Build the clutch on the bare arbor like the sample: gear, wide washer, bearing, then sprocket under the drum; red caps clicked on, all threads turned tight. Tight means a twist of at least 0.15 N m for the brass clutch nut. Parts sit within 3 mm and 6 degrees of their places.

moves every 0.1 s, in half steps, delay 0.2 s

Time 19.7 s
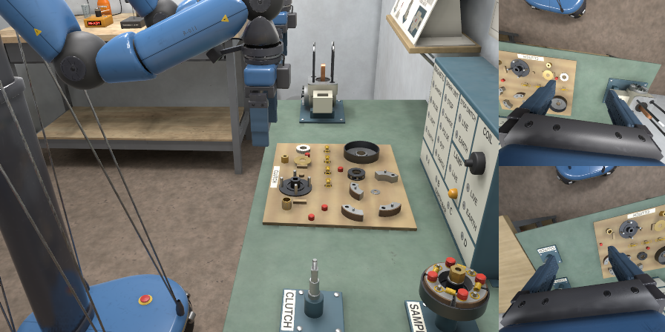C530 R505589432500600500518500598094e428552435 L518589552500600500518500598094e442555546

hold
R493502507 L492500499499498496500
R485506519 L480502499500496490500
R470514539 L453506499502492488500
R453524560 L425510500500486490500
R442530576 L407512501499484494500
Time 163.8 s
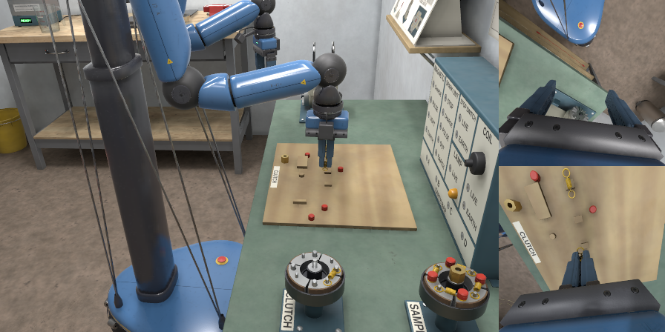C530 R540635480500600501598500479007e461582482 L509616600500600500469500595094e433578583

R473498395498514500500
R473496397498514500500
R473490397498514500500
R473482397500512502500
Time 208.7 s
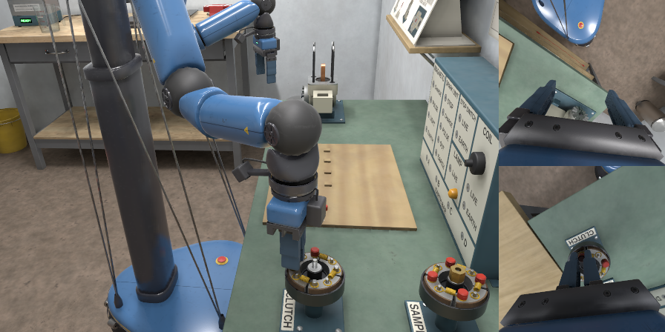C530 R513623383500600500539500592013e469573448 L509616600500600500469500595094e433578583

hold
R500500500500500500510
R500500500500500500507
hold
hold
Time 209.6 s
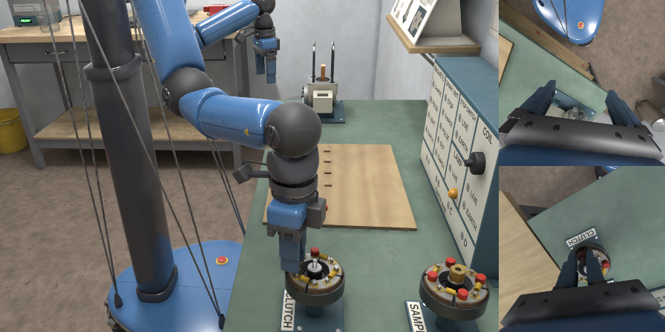C530 R513624383500600500539500592020e469574449 L509616600500600500469500595094e433578583

R500492500
R500486500
R500490500
R500496500
R500498500
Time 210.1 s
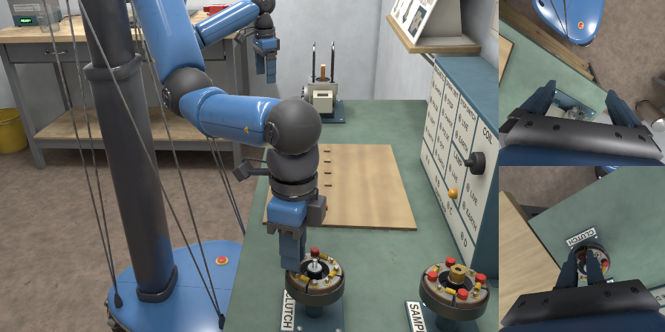C530 R513622383500600500539500592020e469573448 L509616600500600500469500595094e433578583

R500498500500500500480
hold
hold
hold
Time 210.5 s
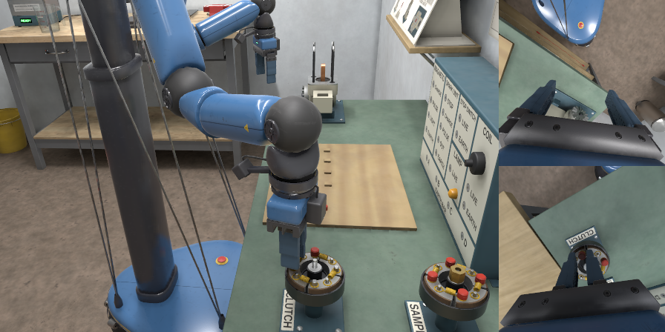C530 R513622383500600500539500592019e469573448 L509616600500600500469500595094e433578583

hold
hold
R500504500
R500510500
R500516500
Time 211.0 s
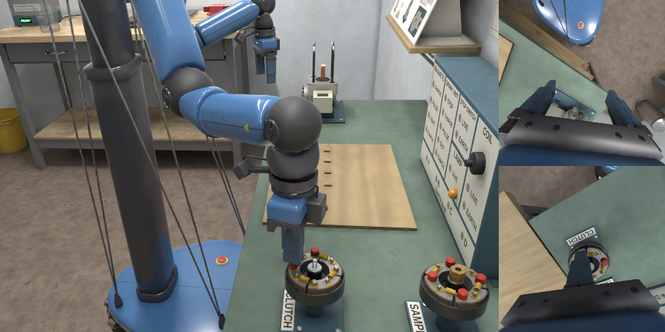C530 R513622383500600500539500592000e469573448 L509616600500600500469500595094e433578583

R500522502
R500528502
R500536502
R500538500
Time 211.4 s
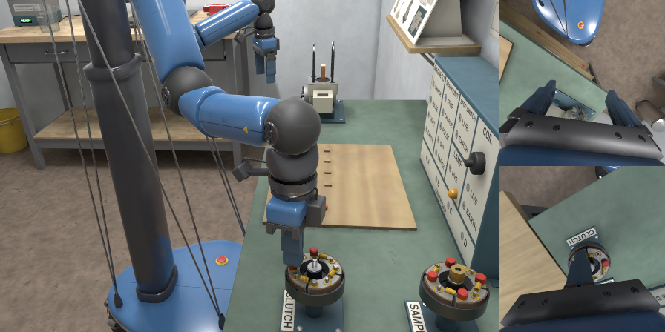C530 R513623383500600499539501592000e469573448 L509616600500600500469500595094e433578583

hold
hold
hold
R502524500
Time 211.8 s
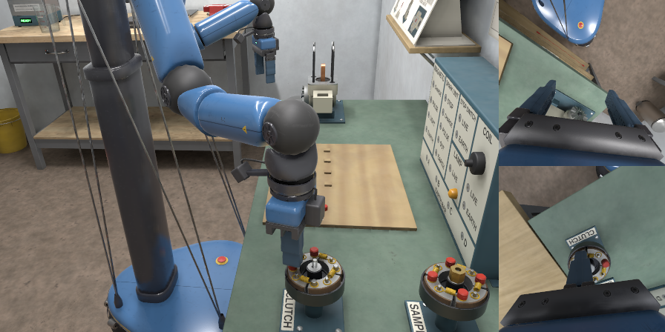C530 R513623383500600499539501592000e469573448 L508617601501600500469500595094e433578583

R502512500
R502506500
R502502500
hold
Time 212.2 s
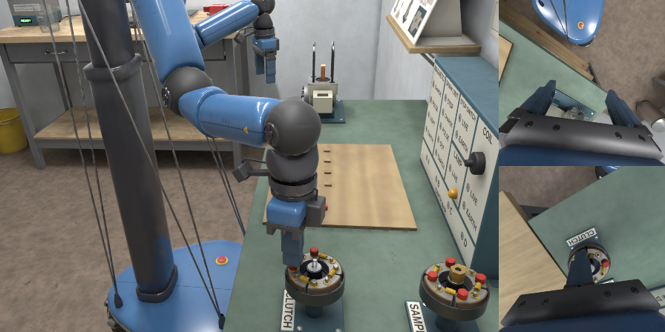C530 R513623383500600500539500592000e469573448 L509616600500600500469500595094e433578583

R500500502
R500500502
R500496500
R500486500
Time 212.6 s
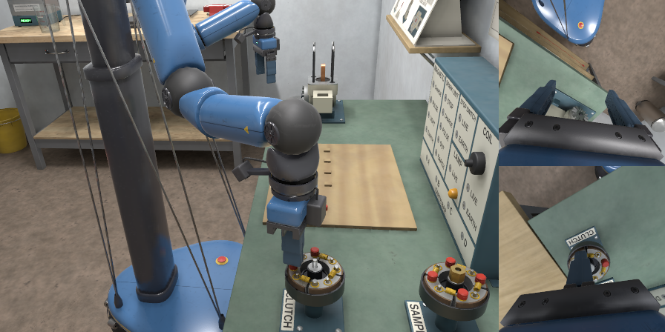C530 R513623383500600500539500592000e469574448 L509616600500600500469500595094e433578583

R503476506
R511474531
R518480560
R525496581
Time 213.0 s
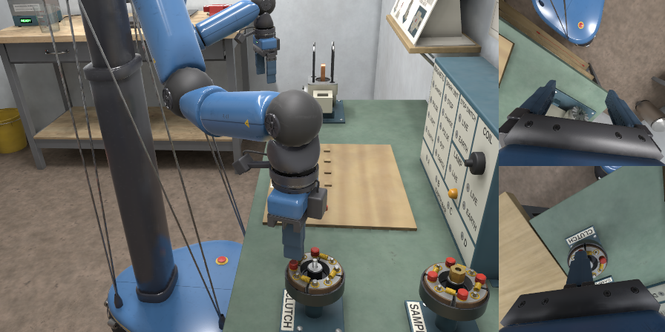C530 R514619384500600500539500592000e469573449 L509616599500600500469500595094e433578583

R531512590500500500524
R531524590
R529532589
R528538587
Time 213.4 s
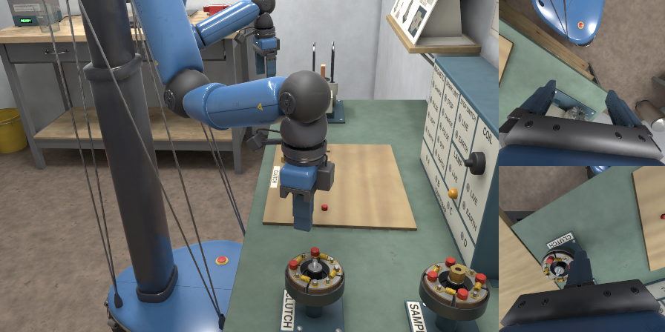C530 R520619402500600499539501592000e468577458 L509616600500600500469500595094e433578583

R528540587
R528538587
R528534587
R529528589
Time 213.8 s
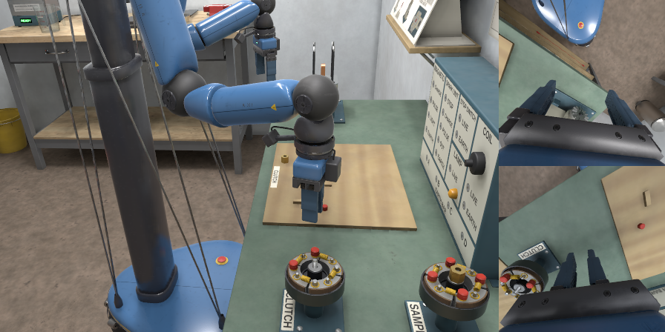C530 R526628422499600500539501592024e464580469 L509616600500600500469500595094e433578583

R529524591
R529518591
R528516587
R524518571
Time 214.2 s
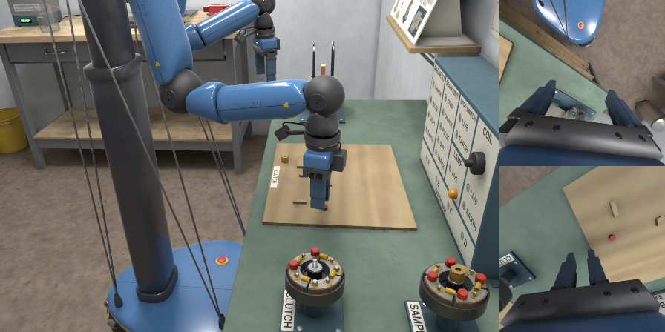C530 R532634441499600499539501592024e461582475 L509616600500600500469500595094e433578583

R517522554
R509522531
R504518512
R501512504
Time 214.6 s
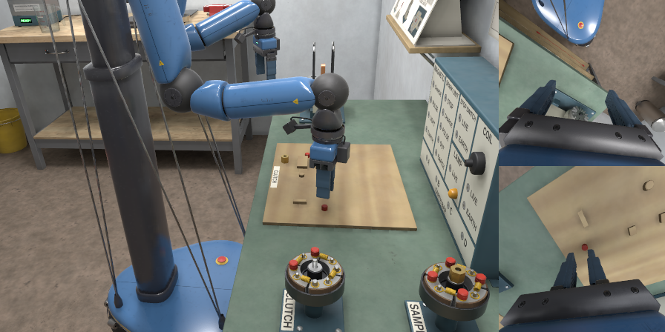C530 R537638456499600499539501592024e461582478 L509616600500600500469500595094e433578583

hold
hold
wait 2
R500510500
R500520500
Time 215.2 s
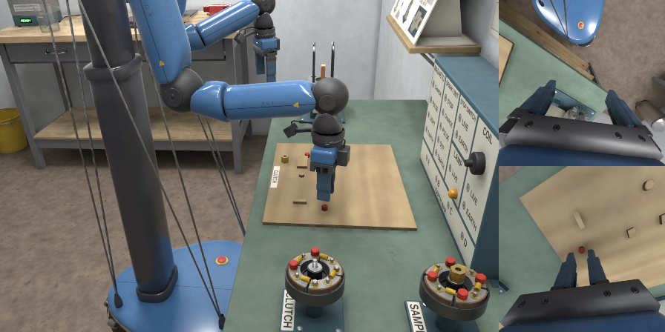C530 R537640457500600500539500592024e461582478 L509616600500600500469500595094e433578583

R498528500
R500530500
R498524500
R500514500
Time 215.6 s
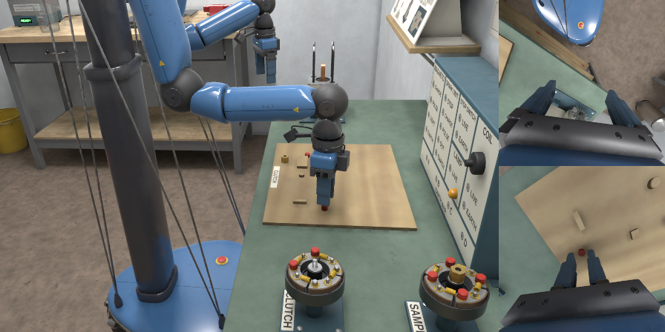C530 R537644457500600500539500592024e461582478 L509616600500600500469500595094e433578583

R500508500
R500502500
hold
R500498500500500500483
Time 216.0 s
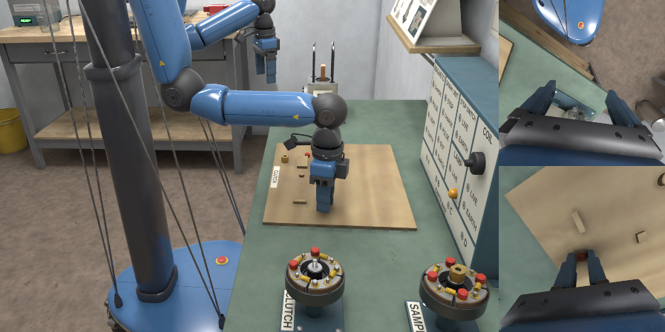C530 R537648457500600500539500592024e461582478 L509616600500600500469500595094e433578583

hold
R500500500
hold
hold
hold
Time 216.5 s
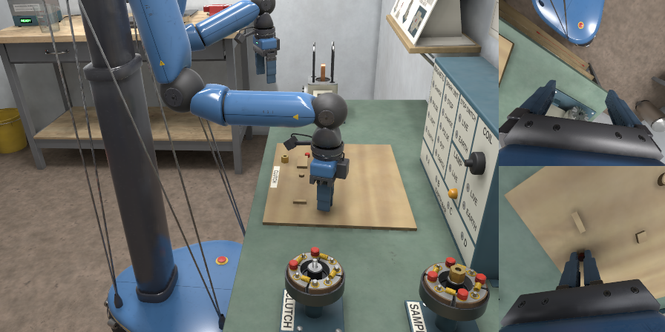C530 R537648457500600500539500592013e461582478 L509616600500600500469500595094e433578583

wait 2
R498486500
R498470498
R499450492
R496440478
R491456447
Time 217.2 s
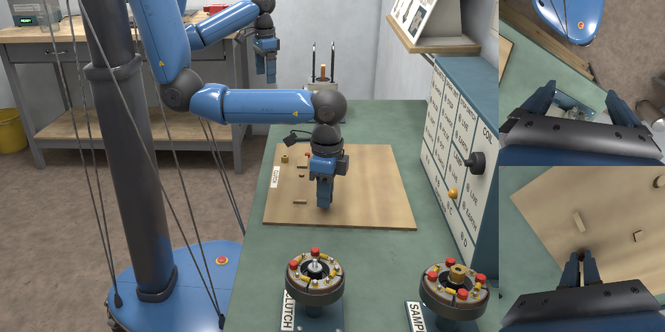C530 R537645457500600500539500592013e460582478 L509616600500600500469500595094e433578583

R484478415
R480488402
R480490400
R480484402
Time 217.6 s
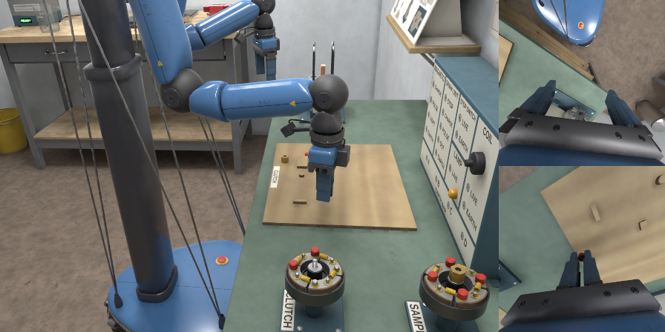C530 R535636446500600500539500592013e462582476 L509616600500600500469500595094e433578583

R482472404
R483462408
R482456412
R482452414
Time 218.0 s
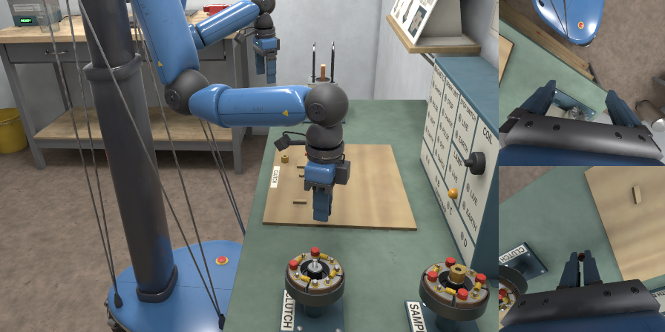C530 R531632424500600500539500592013e466580469 L509616600500600500469500595094e433578583

R484450413
R484454411
R481464408
R481478408
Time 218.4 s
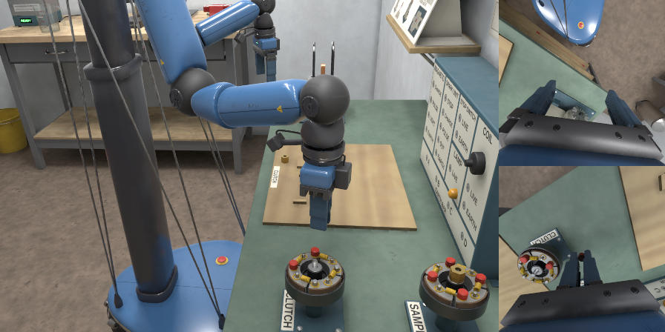C530 R527621404500600500539500592013e471577459 L509616600500600500469500595094e433578583

R484492411
R486500425
R488504439
R491504457
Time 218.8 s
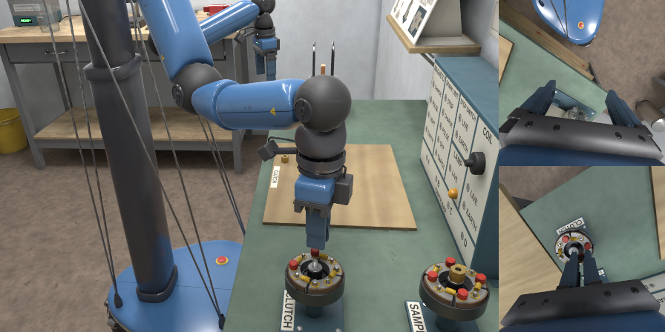C530 R523616384500600501539500592013e475571446 L509616600500600500469500595094e433578583

R494504475
R496502488
hold
hold
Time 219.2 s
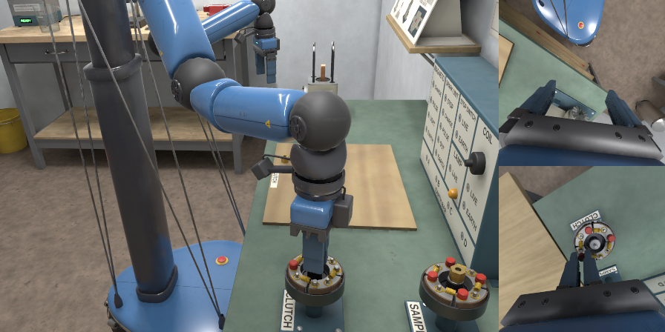C530 R521617373500600500539500592013e476567439 L509616600500600500469500595094e433578583

hold
hold
R502510500
R502522500
R500524500
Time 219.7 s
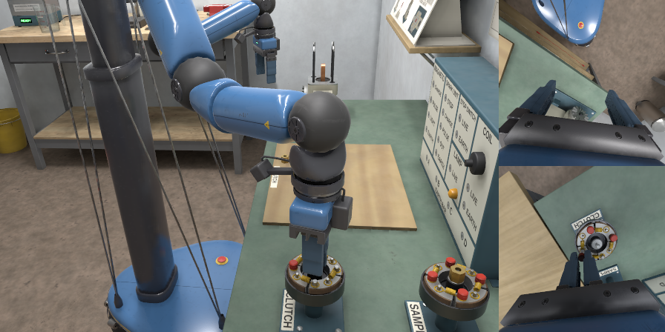C530 R521617373500600500539500592013e476566439 L509616600500600500469500595094e433578583

R500520500
R500514502
R500510502
hold
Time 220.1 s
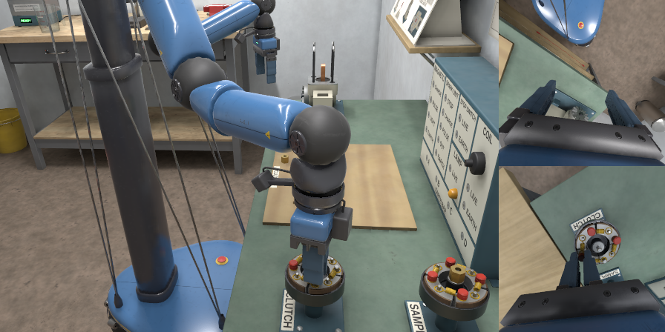C530 R521622373500600500539500592013e476566439 L509616600500600500469500595094e433578583

R500502500
hold
hold
R500500500500500500510
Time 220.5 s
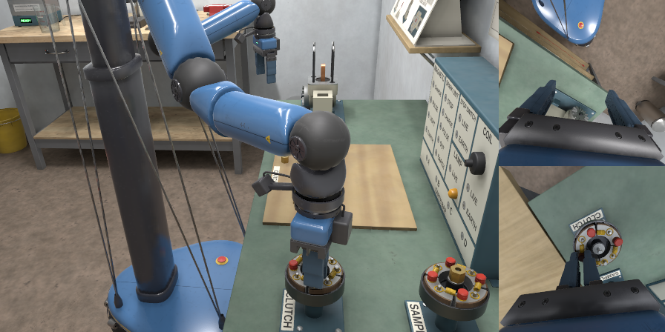C530 R521624373500600500539500592013e476567439 L509616600500600500469500595094e433578583

R500500500500500500507
hold
hold
hold
hold
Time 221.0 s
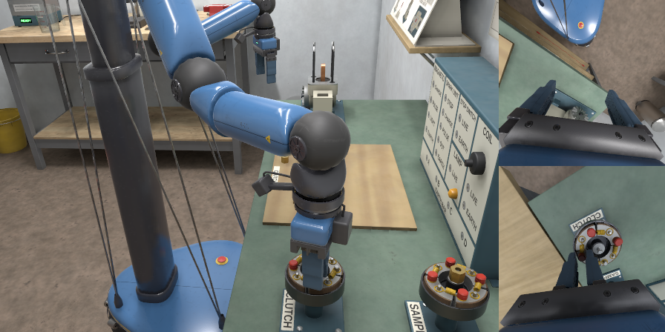C530 R521624373500600500539500592020e476567439 L509616600500600500469500595094e433578583

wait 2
R498492500
R498486500
R500490500
R500496500
